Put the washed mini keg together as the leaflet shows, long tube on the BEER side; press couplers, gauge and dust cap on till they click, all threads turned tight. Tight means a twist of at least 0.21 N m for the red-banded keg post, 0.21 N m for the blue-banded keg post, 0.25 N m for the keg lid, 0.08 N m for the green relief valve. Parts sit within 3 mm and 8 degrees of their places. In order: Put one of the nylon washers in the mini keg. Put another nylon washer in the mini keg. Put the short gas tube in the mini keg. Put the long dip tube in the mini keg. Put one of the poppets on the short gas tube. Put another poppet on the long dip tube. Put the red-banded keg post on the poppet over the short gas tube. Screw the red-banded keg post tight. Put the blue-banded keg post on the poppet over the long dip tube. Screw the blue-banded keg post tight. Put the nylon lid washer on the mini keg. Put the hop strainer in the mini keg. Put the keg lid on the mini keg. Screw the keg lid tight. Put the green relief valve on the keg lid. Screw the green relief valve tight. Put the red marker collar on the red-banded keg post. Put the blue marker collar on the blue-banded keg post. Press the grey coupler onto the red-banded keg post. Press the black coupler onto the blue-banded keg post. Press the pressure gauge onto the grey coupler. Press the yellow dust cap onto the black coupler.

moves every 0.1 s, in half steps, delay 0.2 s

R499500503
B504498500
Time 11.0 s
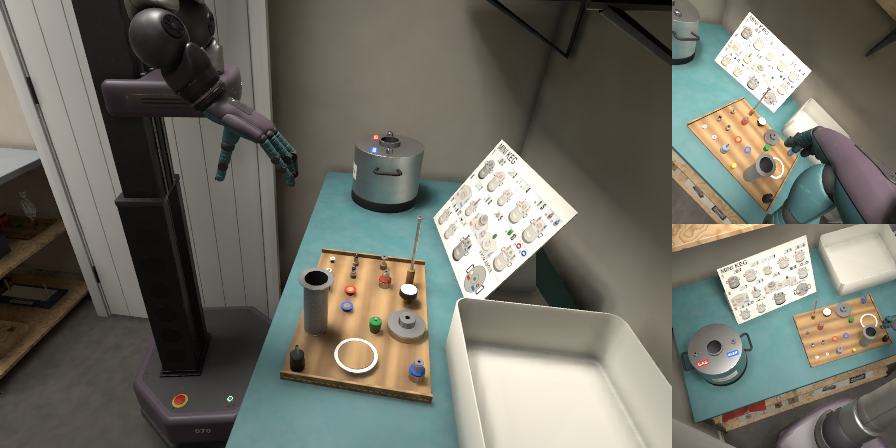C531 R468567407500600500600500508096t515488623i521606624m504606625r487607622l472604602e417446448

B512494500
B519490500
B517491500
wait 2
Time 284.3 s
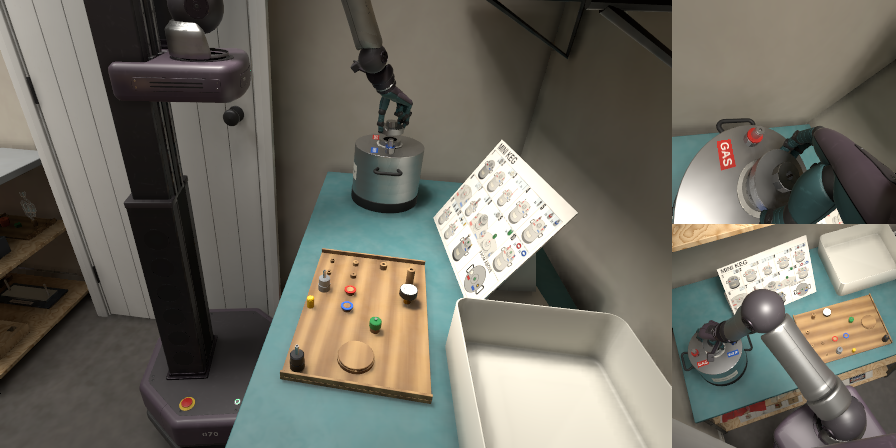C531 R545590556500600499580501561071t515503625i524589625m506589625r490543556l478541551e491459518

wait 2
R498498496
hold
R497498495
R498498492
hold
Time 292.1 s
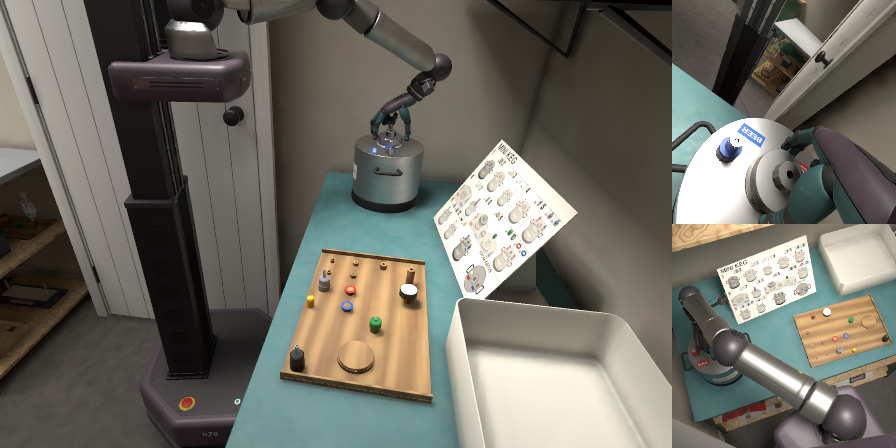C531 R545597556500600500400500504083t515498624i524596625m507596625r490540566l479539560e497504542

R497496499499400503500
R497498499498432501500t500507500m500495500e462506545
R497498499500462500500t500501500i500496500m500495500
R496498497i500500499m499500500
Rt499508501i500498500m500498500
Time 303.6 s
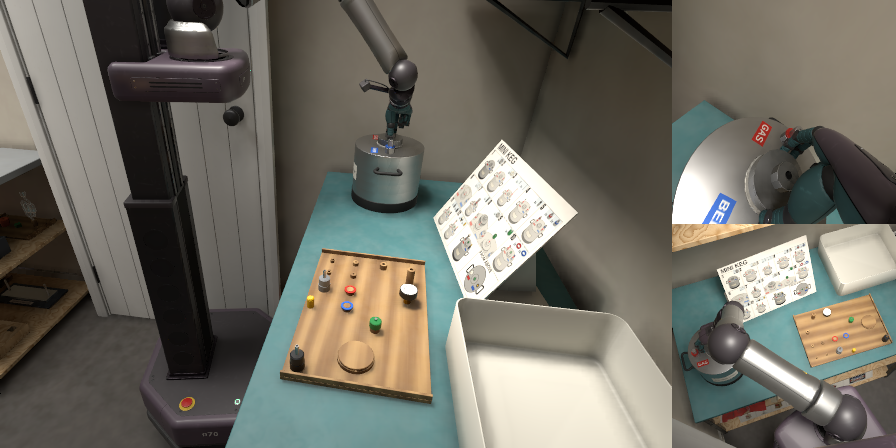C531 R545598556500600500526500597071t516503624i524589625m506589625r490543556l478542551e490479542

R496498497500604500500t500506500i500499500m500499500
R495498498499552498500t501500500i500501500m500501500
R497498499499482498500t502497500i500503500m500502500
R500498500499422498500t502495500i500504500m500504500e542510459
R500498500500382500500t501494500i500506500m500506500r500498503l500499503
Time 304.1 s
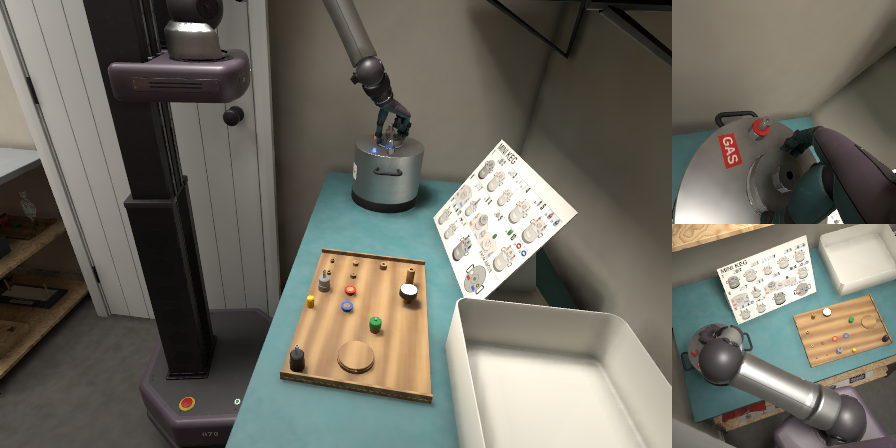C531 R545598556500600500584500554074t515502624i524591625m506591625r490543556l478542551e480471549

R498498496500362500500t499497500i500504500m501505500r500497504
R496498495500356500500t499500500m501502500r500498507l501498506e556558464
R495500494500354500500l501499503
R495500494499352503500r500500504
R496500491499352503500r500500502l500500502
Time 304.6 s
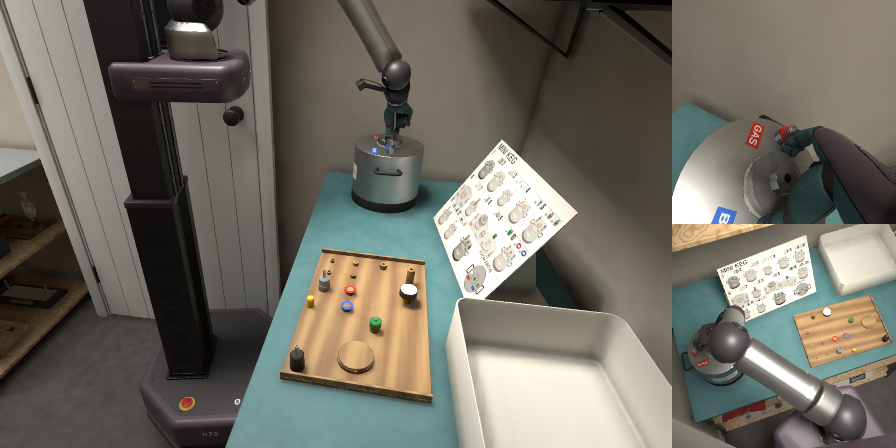C531 R546598557501600500521499598085t516497624i524596625m506596625r490540562l478540555e489476541

R495498494499352503500r500500502
R496498493498354501500r500500502
R497498495498354501500l500500502
R497500495498354501500
R498500496499356503500
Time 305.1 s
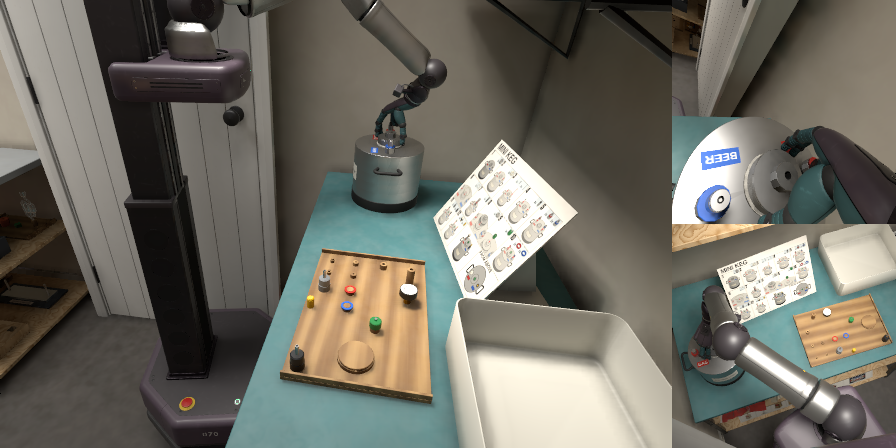C531 R545598556501600501429500570084t515497624i524596625m507596625r490540566l478540558e496492539

R498498496499356503500l501499501
R496498497500356500500
R496498497500358500500t500506500i500496500m500496500
R496498500500380500500t500507500i500494500m500495500
R497496499498412501500t500507500i500494500m500495500
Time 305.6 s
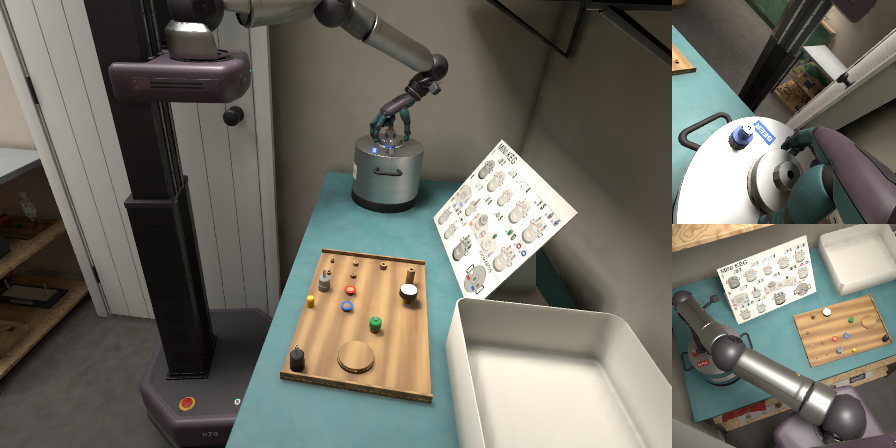C531 R545598556500600501402500478083t515498624i524596625m507596625r490540566l479539560e495509544

R499496498498448501500t499502500i500494500m500495500
R498496496498474501500t499503500i500498500m500499500
Rt500509501i500496501m500497500r500500499l500501499
Rt501515501i499493501m500494500r500500497l500500497
Rt501518500i499492500m500493499l501500497
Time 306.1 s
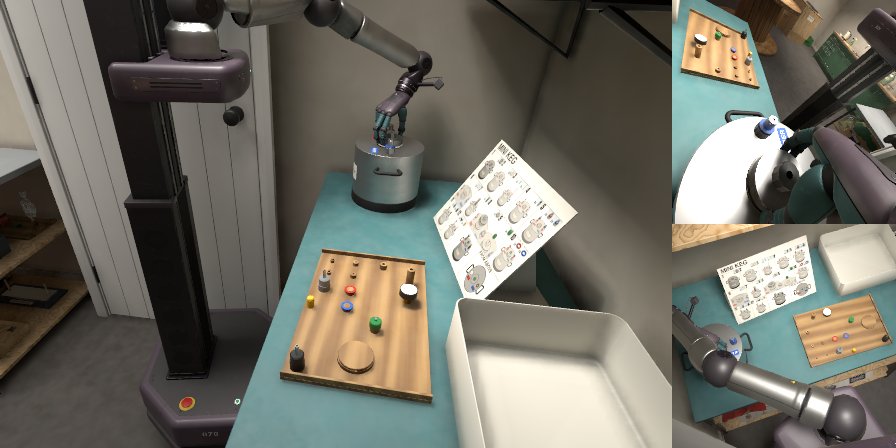C531 R545598556499600500425500434074t515503624i524591625m506591625r490540566l479539560e488509553

Rr500500497l501500497
R496498497500504500500i500492500m500493499r500500497l501501497
R496498497500518500500t501516500
R498498496500542500500r500500497l500500498
R498498496500580500500r500500497l500500498
R498498496500612500500
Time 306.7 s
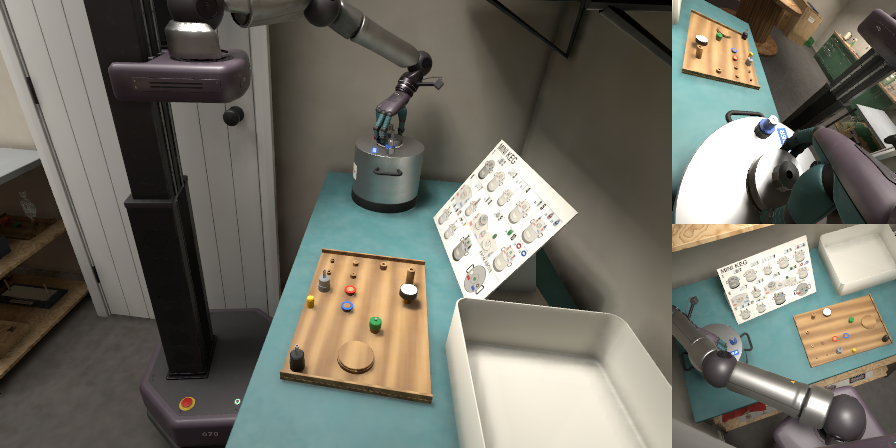C531 R545598556499600500424500435071t515504625i524591625m506591625r490540561l479540555e488509553

R498498496500634500500r500501497l500501498
R496498497500644500500
R497498499500648500500
R497498499502648499500
R497498499503648501500t503516500i499492501r500501499l500501499
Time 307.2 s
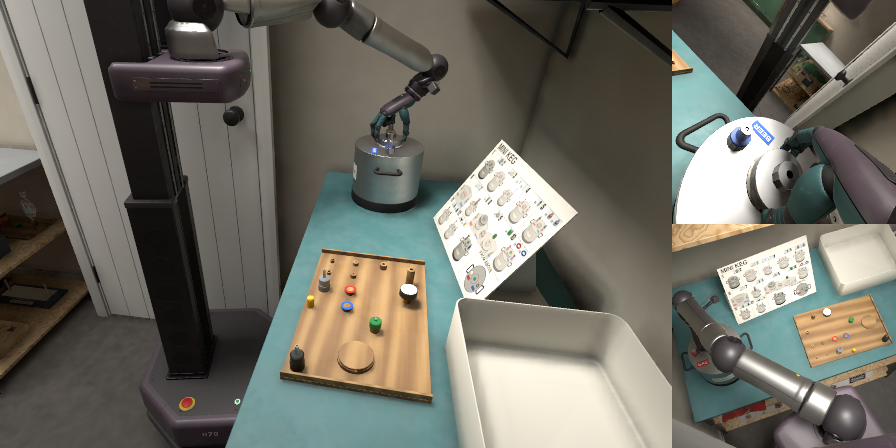C531 R545598556500600500400500500071t514505625i524591625m506591625r490541557l479541552e496508544

R497498499502648499500
R497498499502648499500
R497498499500648500500r499502499
R497500499502646499500
R497500499500646500500
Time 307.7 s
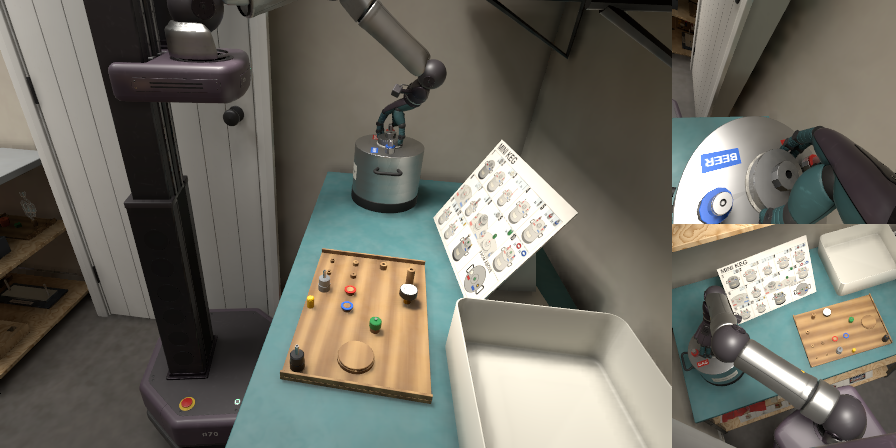C531 R545598556500600500448500585071t517504625i524590626m507590625r490542556l478542551e495491541

R497498499500646500500
R497498499500646500500
R497498499499646498500t499517499m500495500
R495500498499626498500t499511500i499496500m500498500
Rt500502500i500499500m500499500
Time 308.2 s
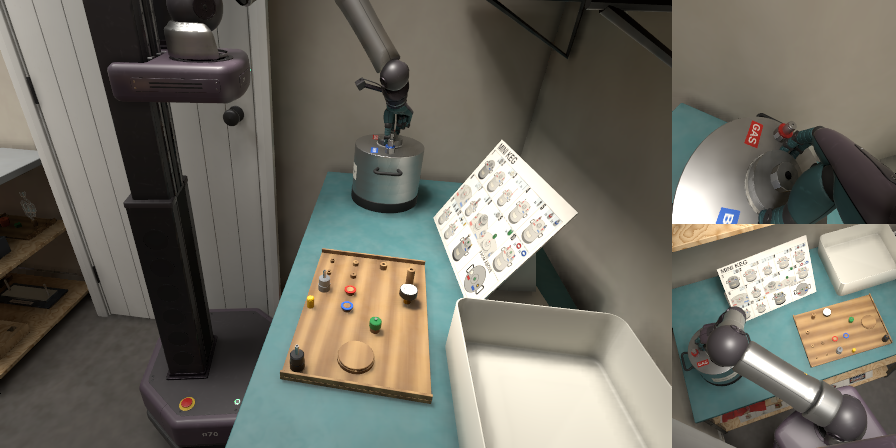C531 R546598556500600500545500589071t517503625i524589626m506589625r490543556l478542551e487476544

R496498500499518498500t501499500i500502500m500502500e486498513
R500498500499450498500t502496500i500504500m500503500e526508476
R500498500499400498500t502496500i500504500m500504500
R499498498500370500500i500502500e562536450
R496498497500358500500
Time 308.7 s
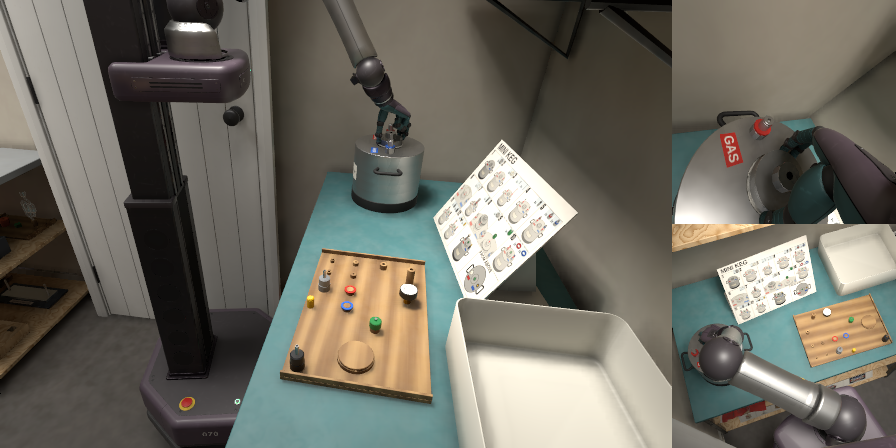C531 R545599556500600500580500560076t516501624i524592626m506592625r490543556l478542551e481472548

R495500494499354503500
R495500494498352501500t500500501
R496500493499352503500
R496498493501352502500t500501500
R496498493499354503500t500501500m500502500r500499502l500499501
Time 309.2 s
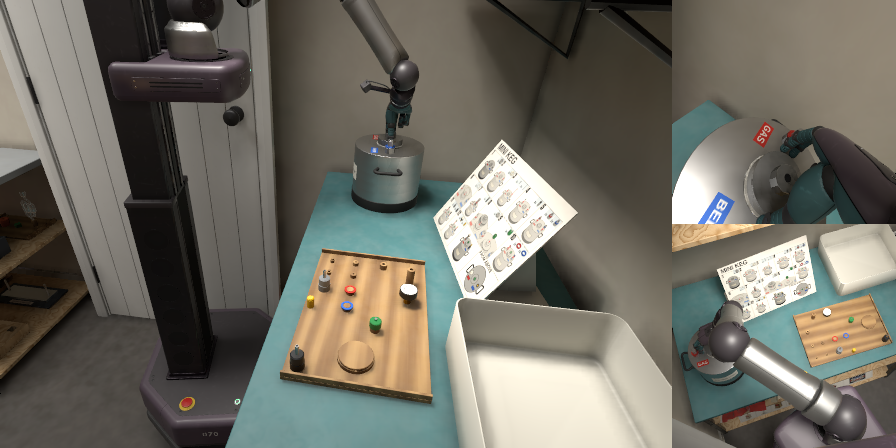C531 R545598557501600500501500600082t517497624i524594626m506594625r490543556l478542551e492481541

R496498493498354501500t499500500i500501500r500498504l500499504
R497498495498354501500r501497505l500499503
R498500496500354500500t498500500i500502500r500499506l501499505
R498500496501356502500
R496498497498356501500r500500504l500500503
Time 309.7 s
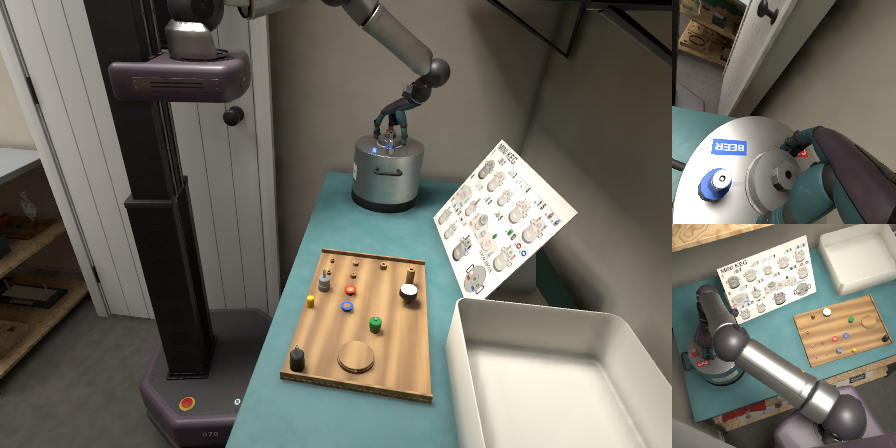C531 R545598556501600500416500554083t516498625i524594626m506596625r490541559l478541554e497498540

R496498497498356501500l500500502
R497498499498368501500t500503500i500497500m500495500r500500503l500499503
R497498499498396501500l501499502
R497496499498430501500i500497499m500495500r500500501
R496496497500462500500t500503499i500497499m500495500
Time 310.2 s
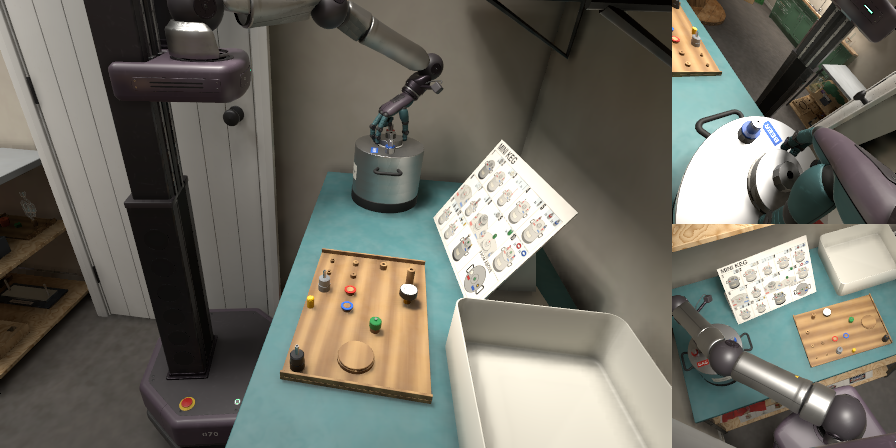C531 R545599556500600501408500460082t515499625i524595626m506595625r490540565l478540559e492510548

R498496496i500496500m501500500
Rt500503499i500493500
R499498498t500502500i500498500m500499500
Rt500507501i499496500m500495500r500500499l500500499
Rt501513501i499493501m500493500r500500497l500500497
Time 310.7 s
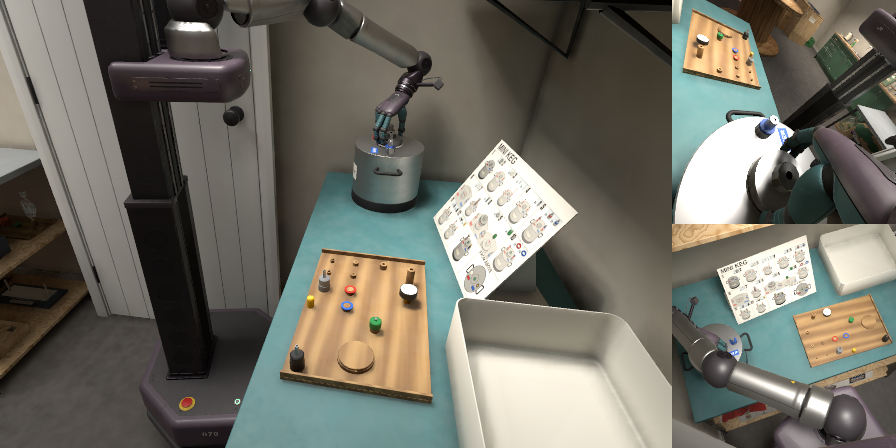C531 R545598556499600500425500434074t515502624i524590625m507592625r490540566l479539560e488509553

R497498499500510500500t501516500i499491500m500492499l501500497
R497498499500526500500r500500497
R497500499500562500500i499490500m500492499r500500497l501501497
R498500496500598500500t500515500
R498500496500626500500r500500497
R498500496500640500500r500500497l500500498
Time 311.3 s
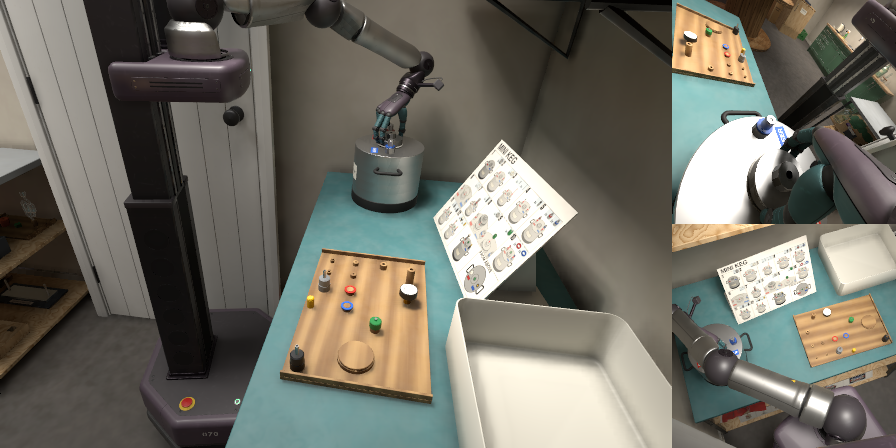C531 R545599556500600500418500443071t516504624i524590625m507591625r490540562l479539556e490510551

R497500499500644500500
R497498499502646499500r500501497l500500498
R497500499502646499500
R497500499502646499500
R497500499503646501500r499501499l500501499
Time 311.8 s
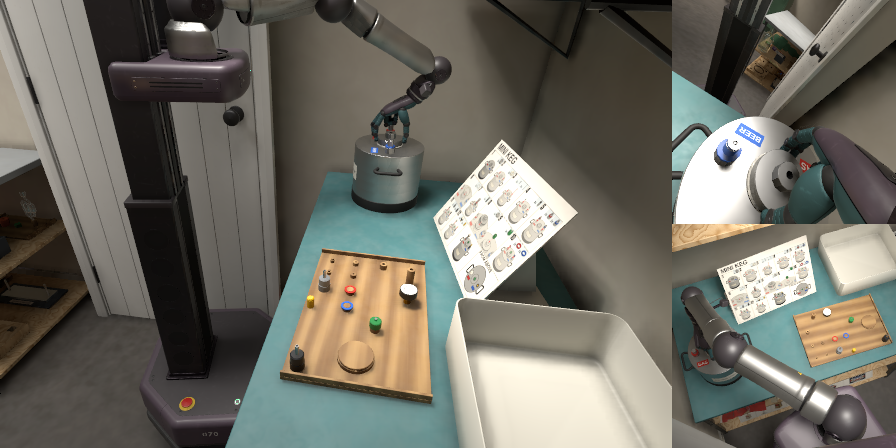C531 R545599556500600500405500530071t515504624i524590625m507590625r490540558l479540553e496504542

R499498498502646499500
R499498498500646500500
R499500498500642500500t499514500i499493500m499494500r500501499l500501500
R498500496500606500500t500506500i500497500m500498500
R498500496500554500500t500499500i500501500m500501500r500499500l500499500
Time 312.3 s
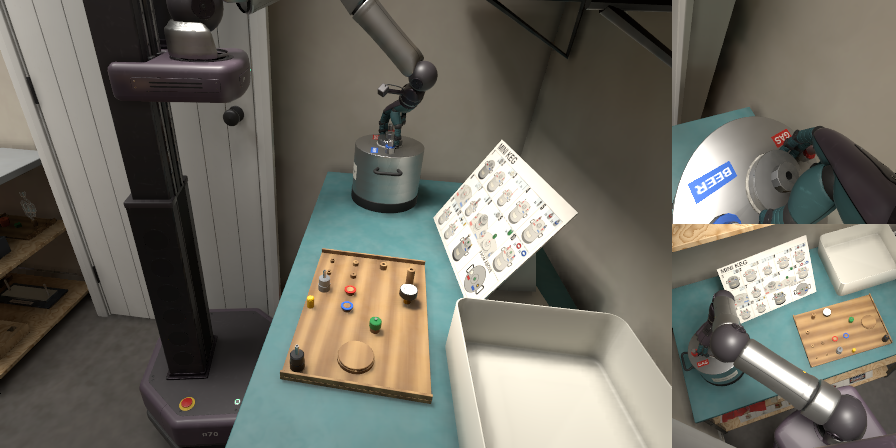C531 R545599556500600500475500597071t516503624i524589625m507589625r490542557l479541551e493486541

R498500496500488500500t500498500i500504500m500503500r500499501l500499500
R499498498500434500500t500496500i500505500m500505500
R498498496502402499500t500496500i500506500m500506500r500500502l500500502
R498498496500386500500t499496500m500504500r500499506l501499503
R496500495500382500500t499499500i499502500l501498504
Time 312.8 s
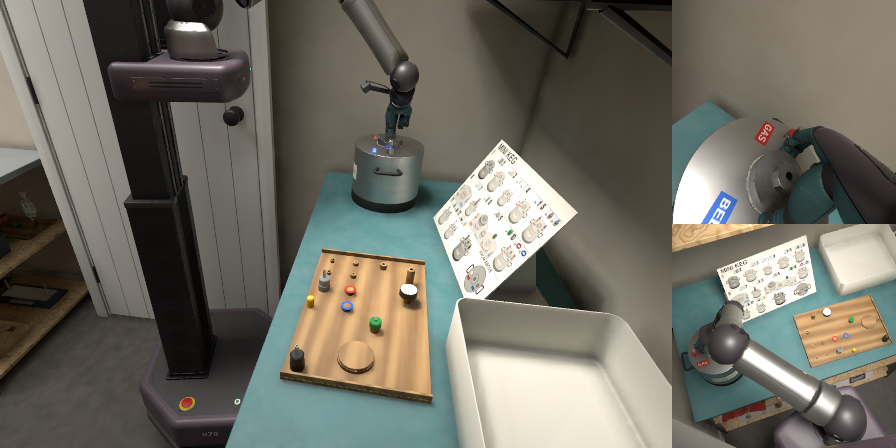C531 R545599556500600500506500600078t516500624i524592625m507592625r490541557l478541551e491481542

R496498497500380500500r500500503l501499505
R497498495500382500500r500500502
R497498495500384500500t500504500i500495500m500496500r500500504l500500504
R497498495498400501500t500506500i500494500m500495500
R496498497498424501500i500494500m500495500r500500502
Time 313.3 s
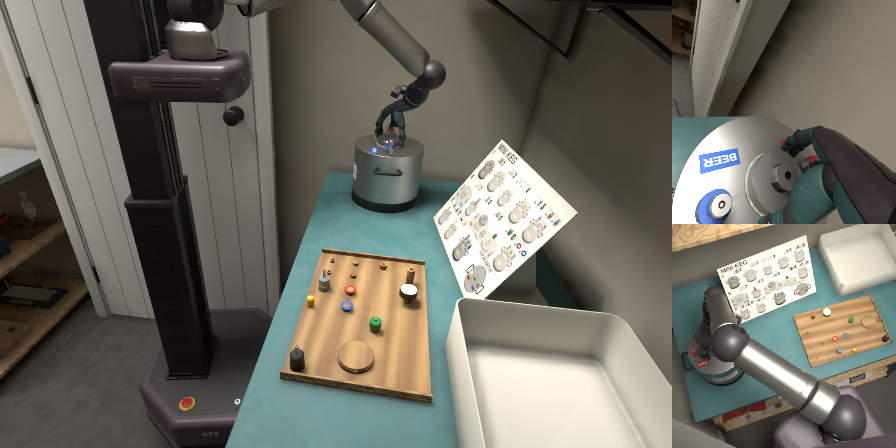C531 R545599556501600501433500574084t515497624i524596625m507596625r490540563l479539557e496494541

R497498499498452501500t500505500i500494500m500495500
Rt500501500i500499500m500495500
Rt500503500i500498500m500499500
R498498496t500510501i500495501m500498500r500500498l500500499
Rt500515501i500492501m500495500r500500497l501500497
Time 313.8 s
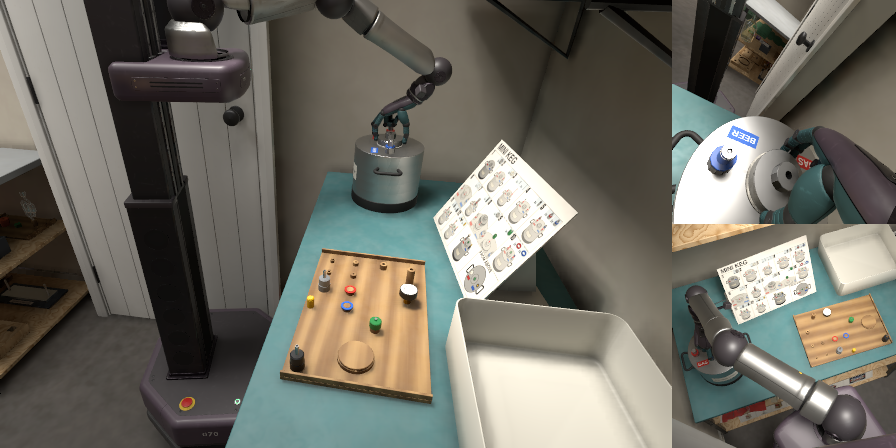C531 R545599556500600500405500532074t515502624i524590625m507590625r490540566l478539560e497504542

Rt500517500i500491500m500493499r500500497
R498500496500506500500t500521499i499488500m500490499r500500497l501501497
R498500496502518499500t501527498i499486500m500488499r500500497l501501497
R498498496502532499500i499486500m500488499r500500497
R496498497502542499500t503528498i499485500m500487499r500500497l500500498
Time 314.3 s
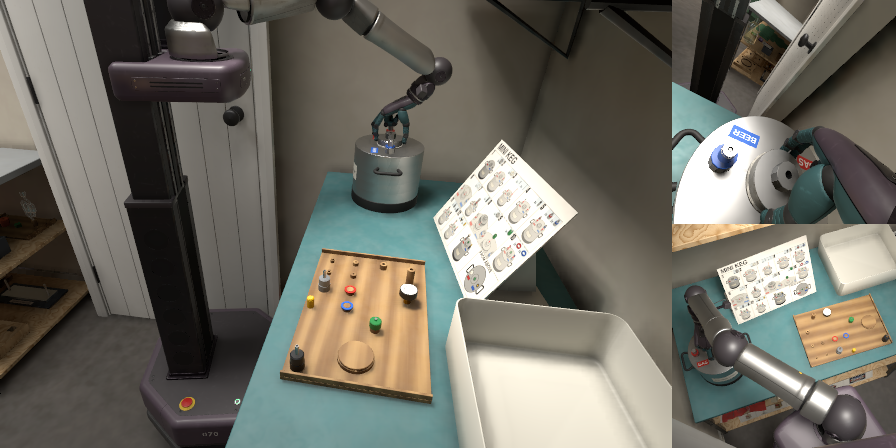C531 R545599556500600500405500532071t515504625i524590625m506590625r490540563l479539557e497504542

R497500499500548500500r500501497l500500498
R497500499500552500500
R497500499500552500500r500501498l500501498
R496500497500552500500
R496498497500552500500
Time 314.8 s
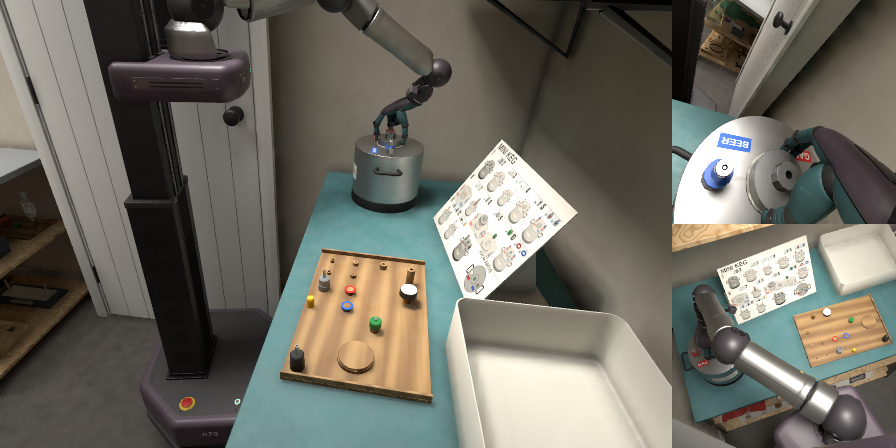C531 R545599556500600500417500556070t514504625i524589625m507589625r490541558l479540553e497499541

R496500497500554500500t503528497r499501499l500501499
R496500497500554500500
R496500497500554500500
R496498497500552500500t504528498i498485500r500501499
R497498499502552499500
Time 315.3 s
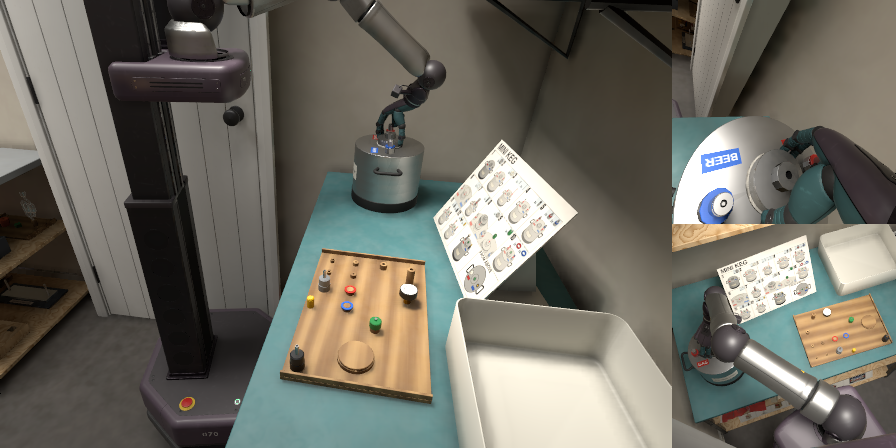C531 R545599556500600500442500582070t514504624i524589625m507589625r490542557l478541551e496493541

R497498499502552499500
R499500498500554500500t507529498
R499500498500550500500
R499500498499540498500t512529497m498487498
R496498497500486500500
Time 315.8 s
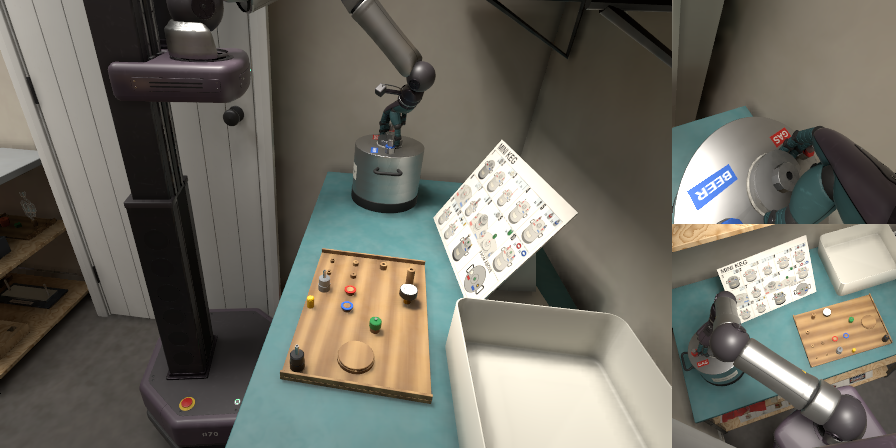C531 R545599556500600500474500597070t510504624i525588626m507589625r490543556l478542551e494486541

Rt517529498i496486499
hold
hold
hold
R491498495500508500500
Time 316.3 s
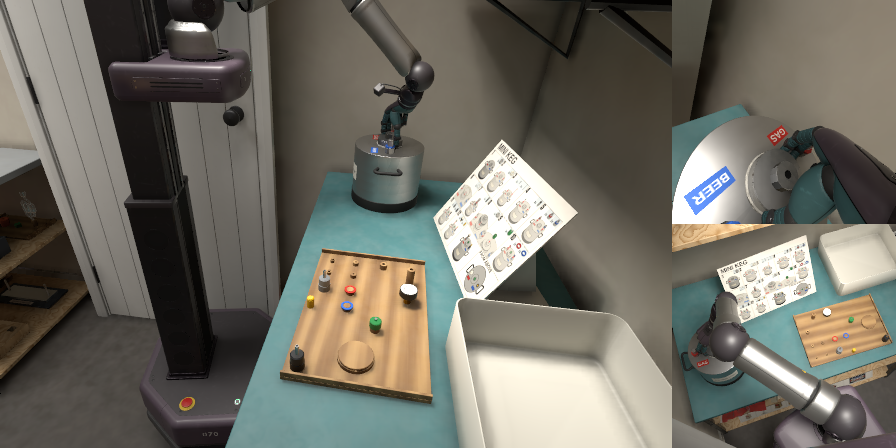C531 R546599556500600500475500597070t514504624i524589625m505588625r490543556l478542551e494486541

R490498494500516500500
R490498494500516500500
hold
R491498495
Rt515529498
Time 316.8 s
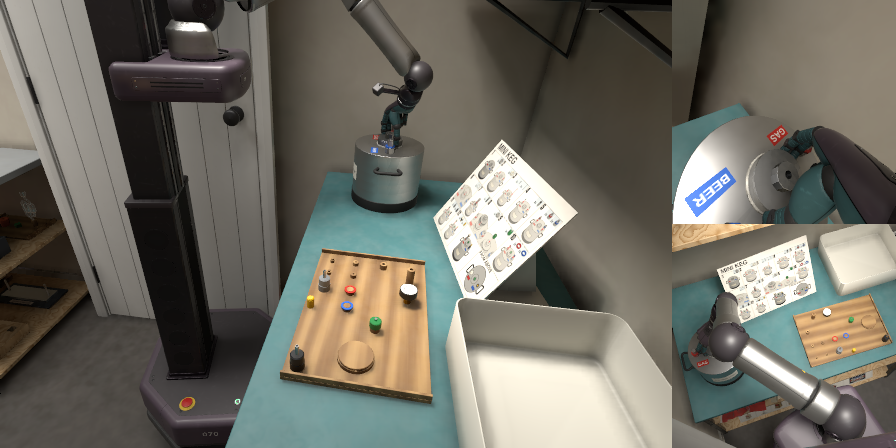C531 R545599556500600500479500598070t512504624i524589625m505589625r490543556l478542551e493485541

hold
Rt516529498i497485500
R496498497500500500500
Rt517529497m500488499
hold
R496498497
Rt510517500i498491500m500492499
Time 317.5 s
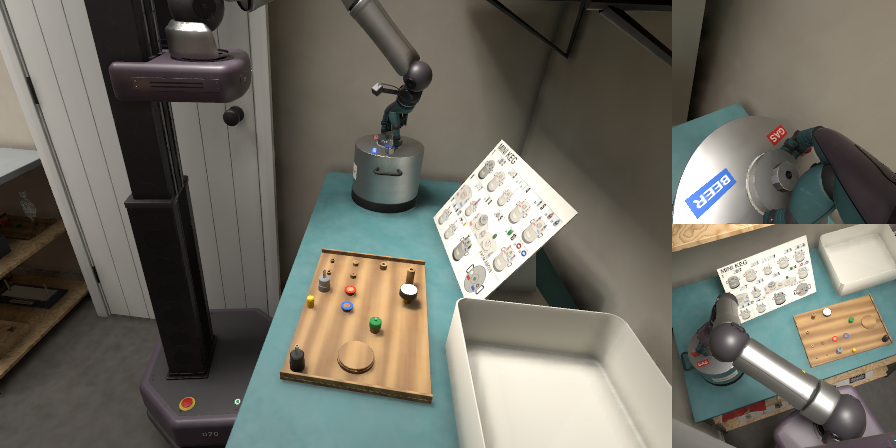C531 R545599556500600500479500598070t512504624i523589625m506589625r490543556l478542551e493485541

Rt501503500i500498500m500499500
Rt500498500i500502500m500502500
Rt500496500i500504500m500504500
Rt502495500i500505500m500506500r500499501l500499501
Rt503496500i500504500r500497503
Rr500498506l501498505
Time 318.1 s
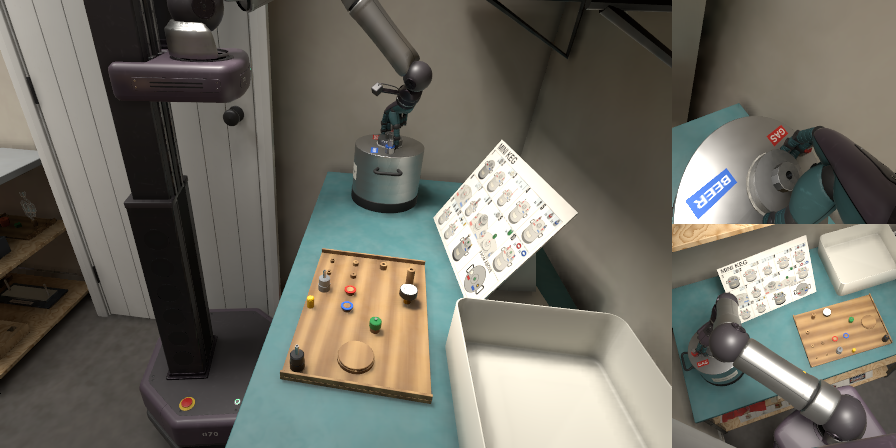C531 R545599556500600500479500598076t511501624i524592625m506592625r490543556l478542551e493485541

Rt502499500m501500500l501499504
Rl501498504
Rr500500502l501499503
Rr500500502
Rr500500502l500500502
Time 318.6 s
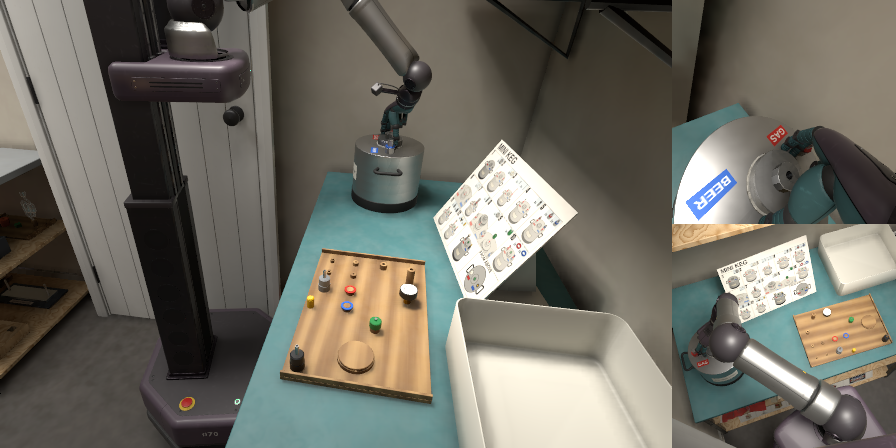C531 R545599556500600500480500598083t515498624i524596625m506596625r490540562l479539556e493485541

Rr500500502
Rr500500502l500500501
Rl500501501
R496480497500502500500r500500501
R495456494502504499500t500504500i500497500m500496500
R504436476502512499500t500513500i500488500m500488500
R514428451500522500500m500488500
R520446414501534502500t500512500i500489500m500488500
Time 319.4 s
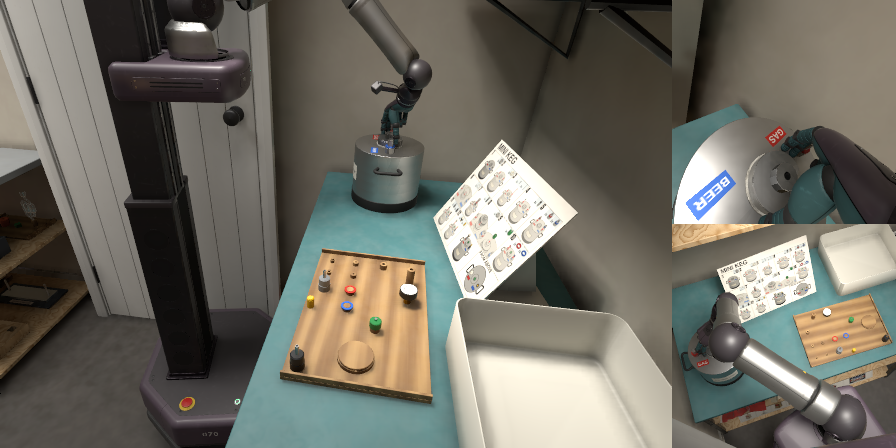C531 R545597556500600500481500598082t515498624i524595625m507595625r490540566l479539559e492483541

R518470387501542502500t500511500i500488500m500488500
R508496367500546500500t500511500i500488500m500489500
R501510357500548500500t500508500i500495500m500495500
R496518355500548500500t500502500i500496500m500497500
R492524357500550500500t500498500i500499500m500499500
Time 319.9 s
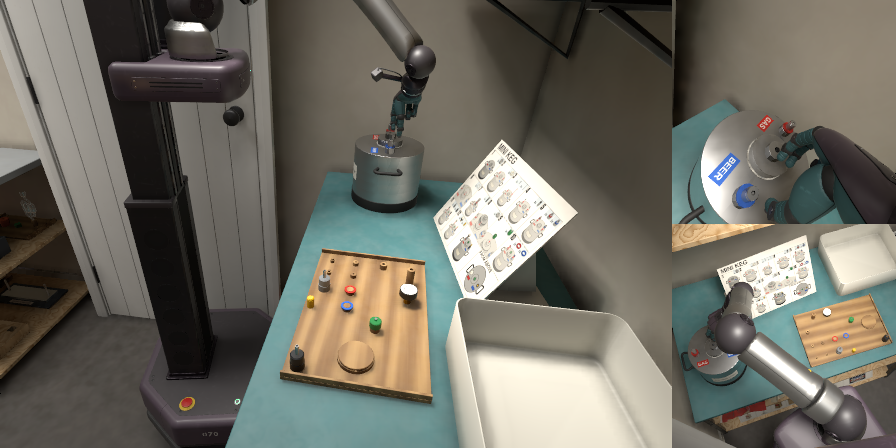C531 R548588540500600501502499600043t515517624i524576626m506575625r490540566l479539559e493475535

R490528358500550500500t501505499i500495499m500495499r500500499
R486532358500550500500t500502500i500499500m500499500r500500501
R486534358500548500500t501507499i500496499m500497499r500500499
R484534359500548500500t500499500i500501500m500502500r500500501e530524434
R482536359500548500500e528528435
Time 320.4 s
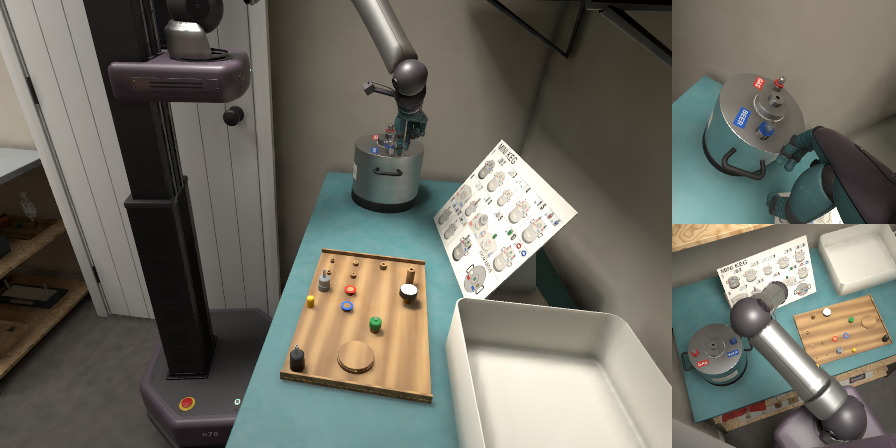C531 R547593512500600501536499593033t515522624i524570625m506570625r490540566l479539559e498474522

R481538360499548498500
R481538360497550499500
R481540360498550501500
R480540363500548500500
R478542364500548500500
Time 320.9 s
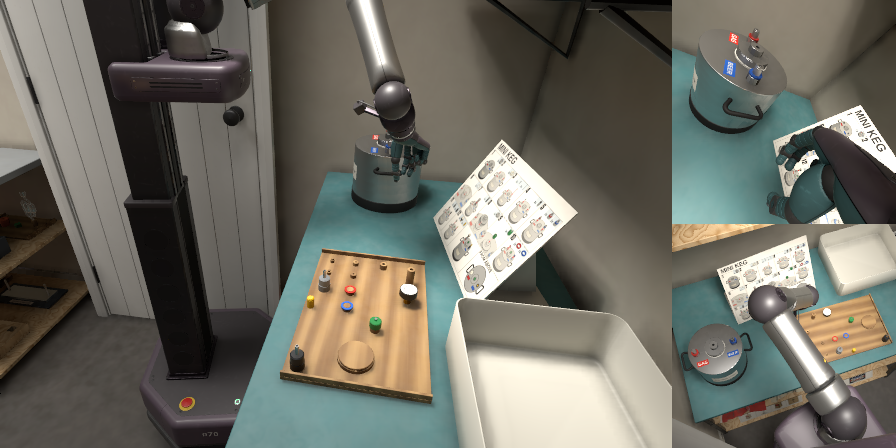C531 R545600484500600501564499576035t515522624i524571625m506572625r490540566l479539559e504480508

R476542365499548498500
R476544365499550498500e510546421
R474544366499550498500e508550425
R473546364498548501500
R472546367498548501500
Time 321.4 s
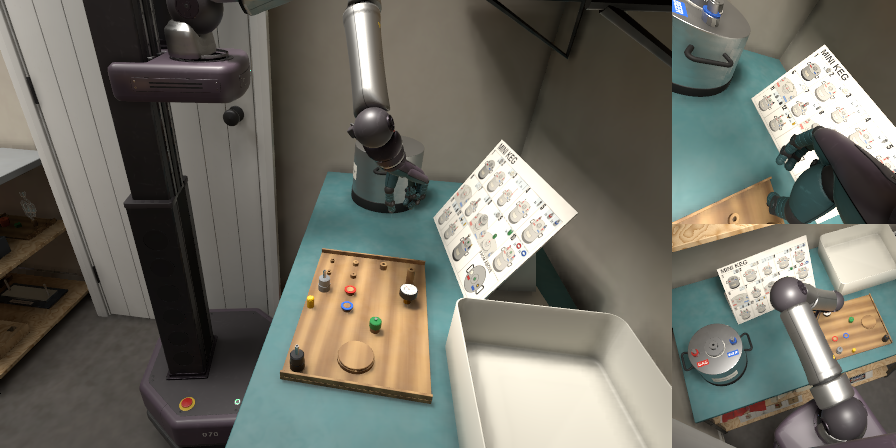C531 R541608457500600501586499551035t515522624i524571625m506572625r490540566l479539559e508487492

R471548367500548500500
R469548368499550498500
R467550369499550498500
R463552371497550499500
R463554374498548501500
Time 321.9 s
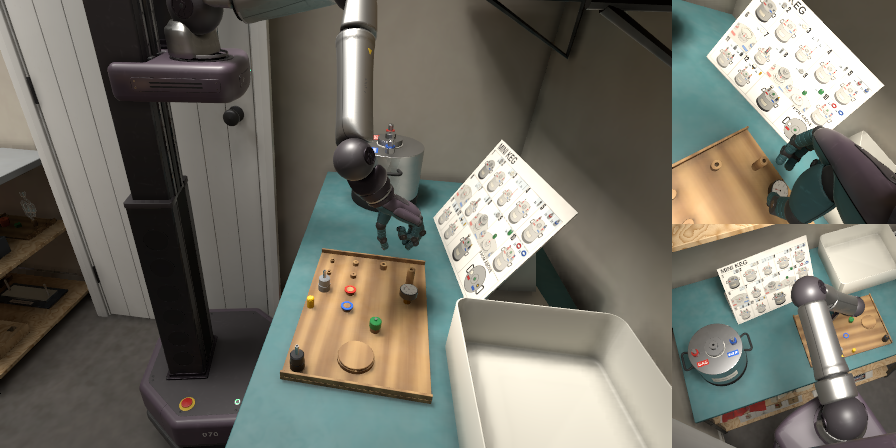C531 R536618430500600501598500519035t515522624i524571625m506572625r490540566l479539559e508498475

R458556382498546501500e477560431
R454556393500544500500
R455552422499536498500
R463544451499526498500
R475532477
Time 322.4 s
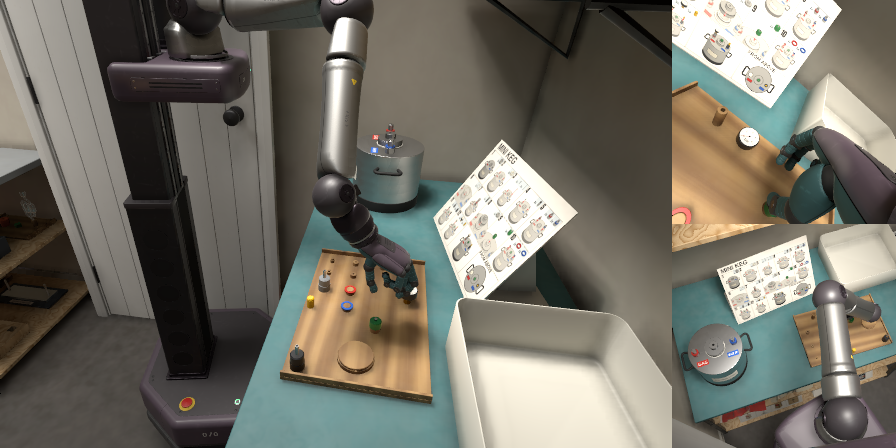C531 R529629405500600500599500487035t515522624i524571625m506572625r490540566l479539559e503509460

hold
hold
R496500502498502501500
hold
hold
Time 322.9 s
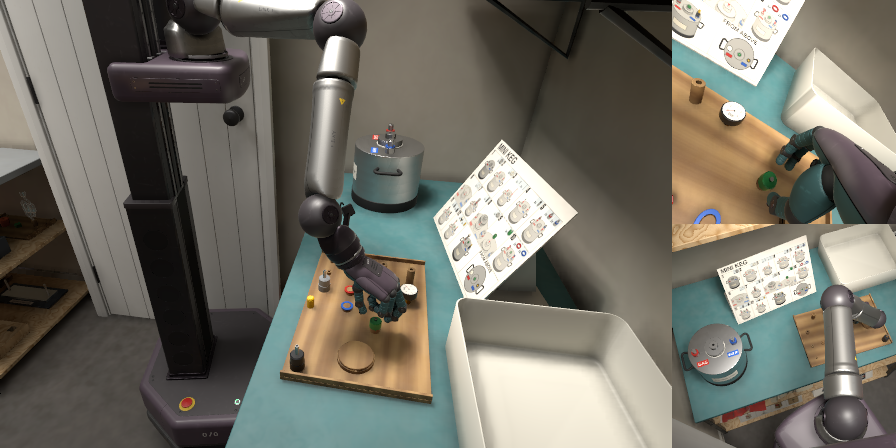C531 R524636399500600500597500475035t515522624i524571625m506572625r490540566l479539559e501514455

hold
hold
hold
R499498503
R500498504
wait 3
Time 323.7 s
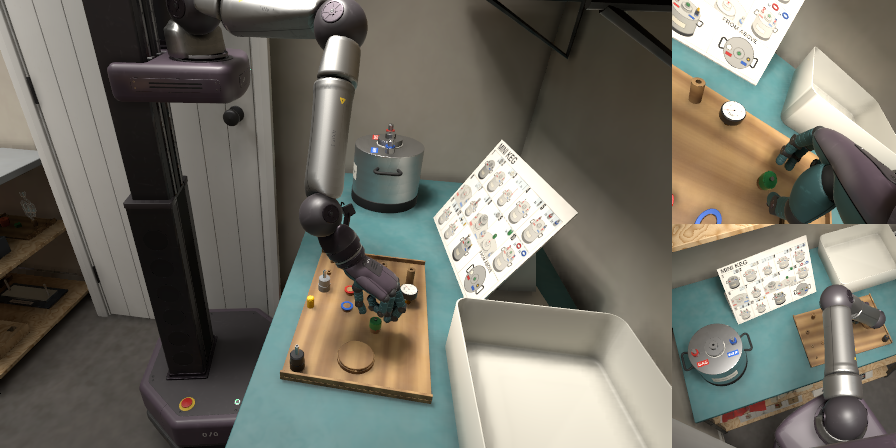C531 R524636399500600500597500475035t515522624i524571625m506572625r490540566l479539559e501514456

R501516502
R502532504
R502542504
R501538502
R498524501
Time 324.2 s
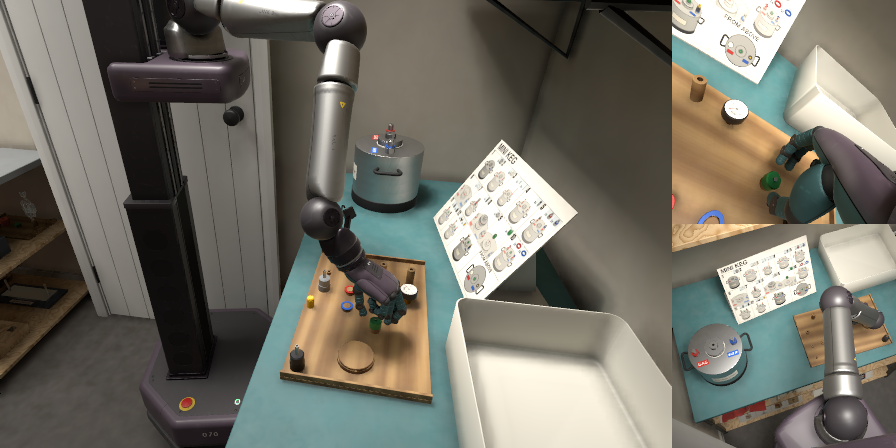C531 R525638400500600500597500475035t515522624i524571625m506572625r490540566l479539559e501516456

R498512501
hold
Rt500504500i500496500m500496500
hold
Ri500496500m500496500
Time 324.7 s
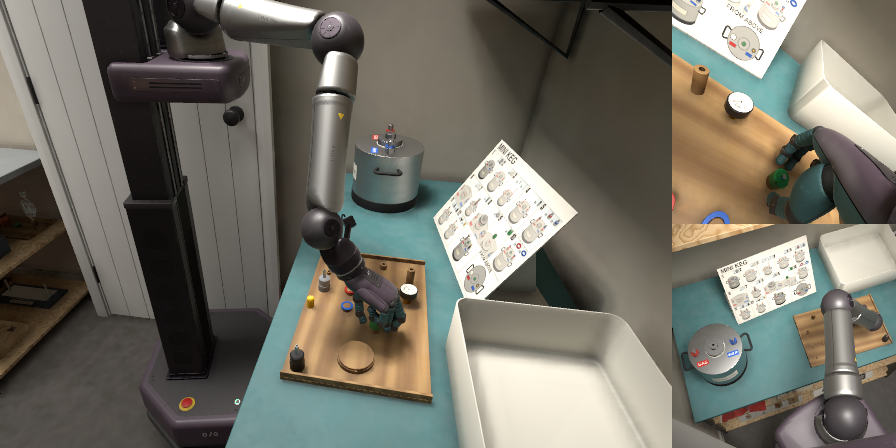C531 R525643400500600500597500475035t515522624i524571625m506572625r490540566l479539559e500520455

Rt500503500i500496500m500496500
Ri500496500m500496500
Rt500503500i500496500m500496500
Rt500503500i500496500m500496500
Ri500496500m500496500
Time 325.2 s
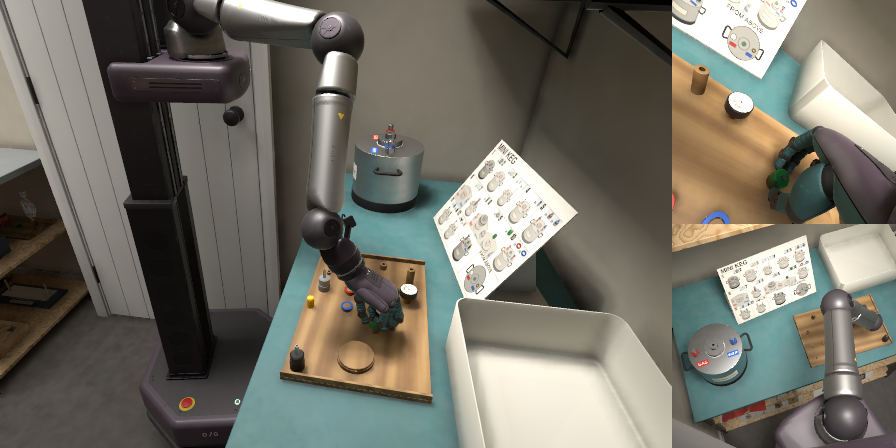C531 R525643400500600500597500475023t515527624i524564625m506565625r490540566l479539559e500520455

Rt500499500i500501500m500501500
Rt500506499i499498499m500498499r500500499
Rt501513497i499495498m500495498r500500497l500500497
Rt501517495i499492498m499492497l501500497
Rt501515496r500500497
Rt501515496i499491498m499491497r500500497l501501498
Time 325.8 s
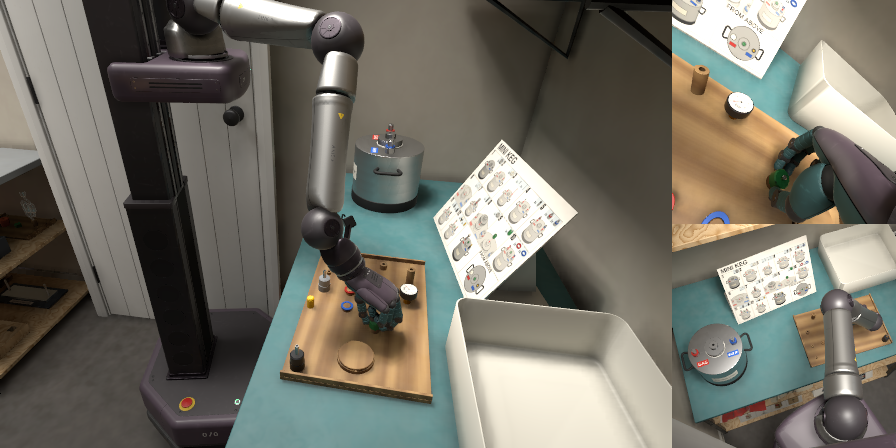C531 R525643400500600500597500475019t515529624i523562625m507563625r490540565l479540559e500520455

Rr500500497l500500498
Rm500492497r500500497l500500498
Rr500500497l500500498
hold
Rt502516495r500501497l500501498
